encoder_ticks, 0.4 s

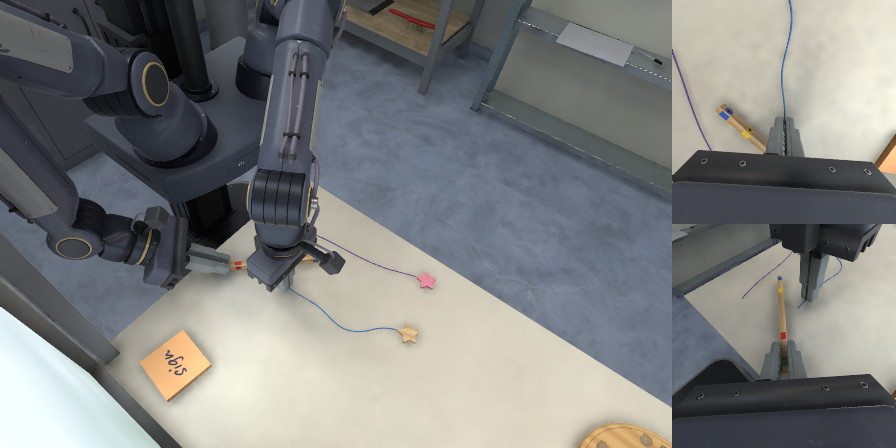R joints 62 26 6 133 68 43 10, 331 -282 20, 57 58 -58, 72 -70 0, 9. L joints -46 77 4 52 -19 67 59, 441 -241 23, 0 0 -100, 1 -100 0, 2. Torso joints 464. Camera 681 -490 660, -31 51 -80, 80 60 7
2750,2349,2111,3559,2822,2540,2165,9,1520,2924,2098,2644,1831,2814,2714,2,464

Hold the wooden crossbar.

2750,2352,2111,3558,2824,2539,2163,0,1545,2921,2131,2646,1792,2821,2520,6,463
